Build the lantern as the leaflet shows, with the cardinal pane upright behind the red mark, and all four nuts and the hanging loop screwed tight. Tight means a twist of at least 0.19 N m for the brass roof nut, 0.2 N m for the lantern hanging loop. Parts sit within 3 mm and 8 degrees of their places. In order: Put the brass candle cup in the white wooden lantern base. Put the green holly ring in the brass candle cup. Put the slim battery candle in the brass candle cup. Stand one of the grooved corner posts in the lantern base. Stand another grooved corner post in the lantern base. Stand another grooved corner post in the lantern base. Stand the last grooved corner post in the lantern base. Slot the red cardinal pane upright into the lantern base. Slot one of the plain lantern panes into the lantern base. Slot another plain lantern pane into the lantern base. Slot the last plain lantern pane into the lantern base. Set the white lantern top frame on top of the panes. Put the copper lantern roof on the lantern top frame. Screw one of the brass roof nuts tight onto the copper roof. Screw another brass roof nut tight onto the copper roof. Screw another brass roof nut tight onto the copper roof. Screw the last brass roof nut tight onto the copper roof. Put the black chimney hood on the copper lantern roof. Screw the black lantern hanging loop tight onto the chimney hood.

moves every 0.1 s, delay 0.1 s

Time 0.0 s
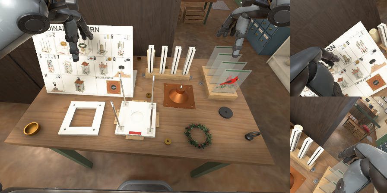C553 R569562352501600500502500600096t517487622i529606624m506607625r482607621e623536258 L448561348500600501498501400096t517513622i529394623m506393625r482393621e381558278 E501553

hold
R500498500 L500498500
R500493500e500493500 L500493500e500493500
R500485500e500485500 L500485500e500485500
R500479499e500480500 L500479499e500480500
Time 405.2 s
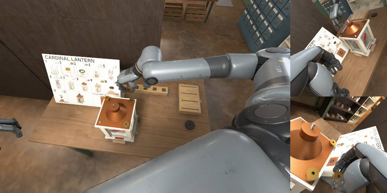C558 R478628343500600502400500504016t517530624i525560625m506564625r487542557e586565320 L390607278499600500439499421044t517484623i526423625m506423625r487460566e386529181 E477557

R488475484499469500500
R488475484499469500500
R488476483499470500500
R487477483499470500500
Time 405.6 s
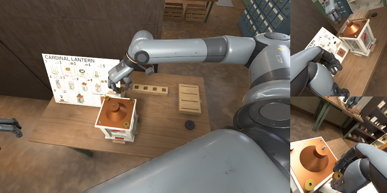C558 R473618336500600501408500460016t517530624i525560625m506564625r487542557e578562326 L390607278499600500439499421044t517484623i526423625m506423625r487460566e386529181 E477557

R487479483500470500500
R487482483500470500500
R488488484500470499500
R488495484500470499500
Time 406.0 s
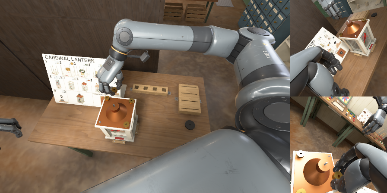C558 R467609328499600501435500424016t517530624i525560625m506564625r487542557e565562331 L390607279499600500439499421044t517484623i526423625m506423625r487460566e386529181 E477557

R488504484499470500500
R488510483499471500500
R488514483500471500500e463504503
R488516483501471500500
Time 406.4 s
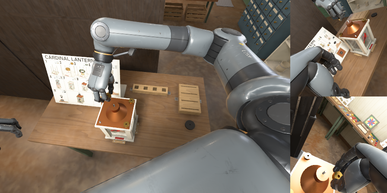C558 R462612321499600500474499403016t517530624i525560625m506564625r487542557e549565333 L390607278499600500439499421044t517484623i526423625m506423625r487460566e386529181 E477557

R488516483501471500500
R488516484500471500500
R489516484500470500500
R489516483501471500500
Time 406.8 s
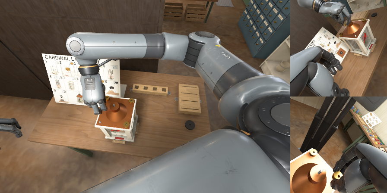C558 R457619314499600499519500402016t517530624i525560625m506564625r487542557e533568332 L390607278499600500439499421044t517484623i526423625m506423625r487460566e386529181 E477557

R489516484501473500500
R490516486500476500500e470500491
R493515490500482500500e477494494
R496513494501489500500e484492497
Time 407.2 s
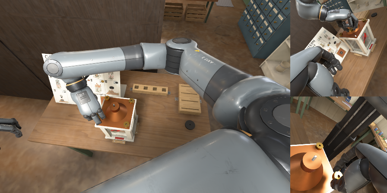C558 R452626307499600499555500416016t517530624i525560625m506564625r487542557e521568328 L390607279499600500439499421044t517484623i526423625m506423625r487460566e386529181 E477557

R499508498501495500500e492494499
hold
R501500500
hold
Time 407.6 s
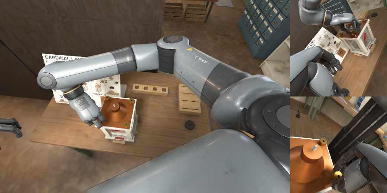C558 R451629306499600500561500421016t517530624i525560625m506564625r487542557e519566328 L390607278499600500439499421044t517484623i526423625m506423625r487460566e386529181 E477557

hold
hold
R499500500
R499502500
R500504500
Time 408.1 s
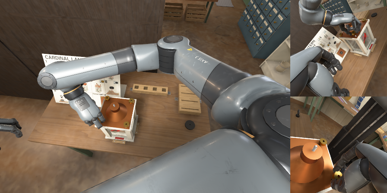C558 R451630306499600500560500420016t517530624i525560625m506564625r487542557e519567328 L390607278499600500439499421044t517484623i526423625m506423625r487460566e386529181 E477557

R500505500
R500505500
R500505500
R500505500
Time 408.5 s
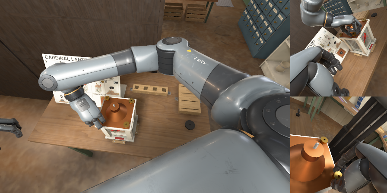C558 R451632307499600500560500420016t517530623i525560625m506564625r487542557e518568327 L390607278499600500439499421044t517484623i526423625m506423625r487460566e386529181 E477557

R500500500
R500497500
hold
hold
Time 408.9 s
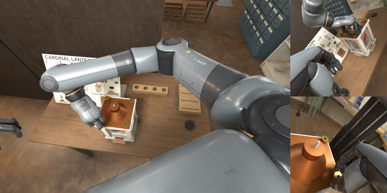C558 R451632306500600500560500420016t517530624i525561625m506564625r487542557e518568327 L390607278499600500439499421044t517484623i526423625m506423625r487460566e386529181 E477557

hold
hold
hold
R500501500
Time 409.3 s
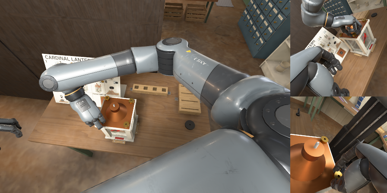C558 R451632307499600500560500420016t517530624i525561625m506564625r487542557e518568327 L390607279499600500439499421044t517484623i526423625m506423625r487460566e386529181 E477557

Rt501512497i499491497r500501500
R500501500
R499501500
R499501500
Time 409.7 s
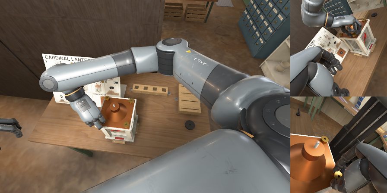C558 R451632307499600500560500420016t516530624i525560625m506564625r486543557e518568327 L390607278499600500439499421044t517484623i526423625m506423625r487460566e386529181 E477557

R499501499
R499501498
R500501498
R501501499
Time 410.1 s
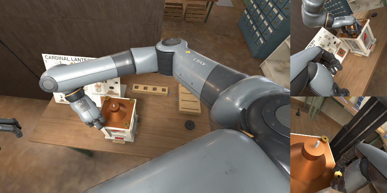C558 R451632306499600500560500420016t517530624i525560625m506564625r486543557e518568327 L390607278499600500439499421044t517484623i526423625m506423625r487460566e386529181 E477557

R502501499
R502501500
R501501501
R500501502
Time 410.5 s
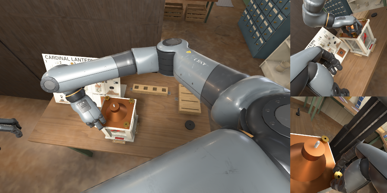C558 R452633306499600500560500420016t516529624i525560625m506563624r486543557e519568327 L390607279499600500439499421044t517484623i526423625m506423625r487460566e386529181 E477557

R499501502
hold
R498501500
hold
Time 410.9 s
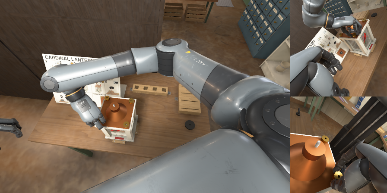C558 R451633307499600500561500420016t516529624i525560625m506563624r486543557e518568327 L390607279499600500439499421044t517484623i526423625m506423625r487460566e386529181 E477557

R500501500
hold
hold
hold
R500500500500504500500
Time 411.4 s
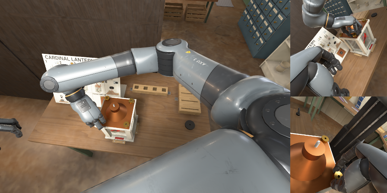C558 R451633306499600500560500420016t516529624i525560625m506563624r486543557e518568327 L390607279499600500439499421044t517484623i526423625m506423625r487460566e386529181 E477557

R500499500499510500500t501516495m500494497
R500500500499520500500
R500500500500530500500m500493497
R501500499500540500500i499491497e534505508
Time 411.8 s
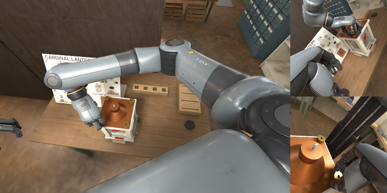C558 R451633306500600499542500409015t516530623i525560625m506564624r486543557e525570329 L390607278499600500439499421044t517484623i526423625m506423625r487460566e386529181 E477557

R501500499500547501500
R500500499500550501500
R500500499500551500500e547504503
R499500499499551500500
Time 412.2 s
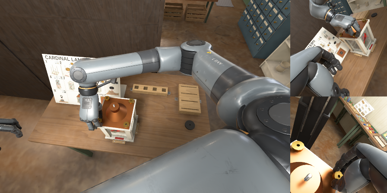C558 R451633306500600501473500404015t515530623i525560625m506564624r486543557e544572331 L390607279499600500439499421044t517484623i526423625m506423625r487460566e386529181 E477557

R499501500500551501500
R500501500500551501500t503515496
R499500500500550501500
R499501500500549500500
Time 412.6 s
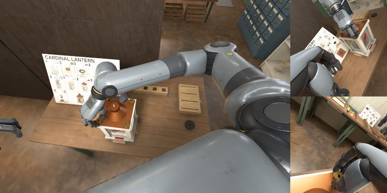C558 R451633306500600501414500450015t515530623i525560625m506564624r486543557e560575329 L390607279499600500439500421044t517484623i526423625m506423625r487460566e386529181 E477557

R499501500500550500500
R499501500500551500500
R499501501500552500500
R499501501501552500500
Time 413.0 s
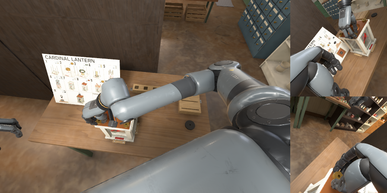C558 R451633305500600500402500522015t516530623i525560625m506564624r486543557e562592318 L390607278499600500439499421044t517484623i526423625m506423625r487460566e386529181 E477557

R499501501501552500500
R499501501501552499500
R500501501501551499500t504515496e456528472
R500500501501545499500
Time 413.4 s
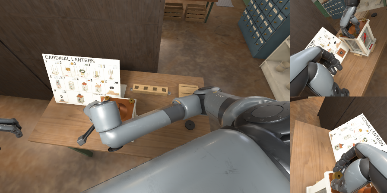C558 R451633306499600500445500584015t516530624i525560625m506564624r486543557e547607306 L390607279499600500439499421044t517484623i526423625m506423625r487460566e386529181 E477557

R501500501500537498500
R501500500500522498500
hold
hold
